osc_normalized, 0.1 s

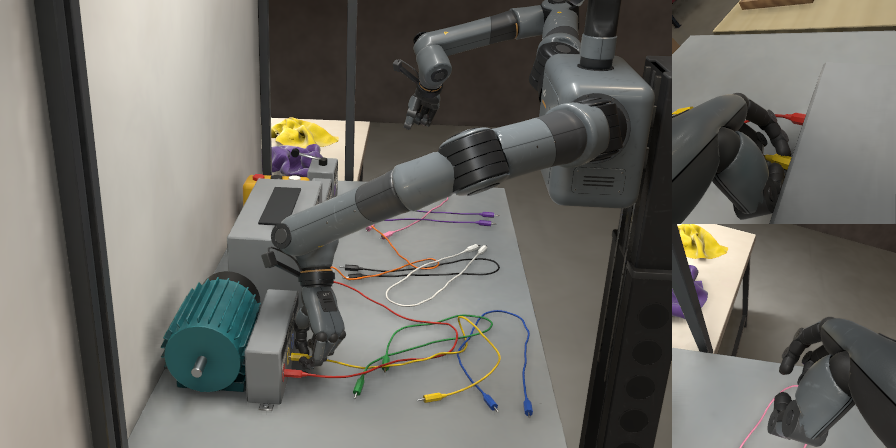R 410 -472 204, 36 6 -93, -29 -94 -17, 10, tips 17 28 108, 26 64 109, 6 44 75, -13 40 67. L 569 411 36, 34 6 -94, 66 -73 19, 0, tips 10 -37 105, 25 -54 109, 6 -45 63, -14 -43 56. Base. Camera 389 1640 847, 9 -91 -40, -99 -11 1

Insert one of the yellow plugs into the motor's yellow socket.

[0.000, 0.000, 0.000, 0.000, 0.000, 0.000, 0.80, 0.000, 0.000, 0.000, 0.000, 0.000, 0.000, 0.000, 0.000, 0.000, 0.000, 0.000, 0.000, 0.016, -0.001, 0.001, 0.000, 0.002, 0.009, 1.00, 0.000, 0.000, 0.000, 0.000, 0.000, 0.000, 0.000, 0.000, 0.000, 0.000, 0.000, 0.000, 0.000, 0.000, 0.000]
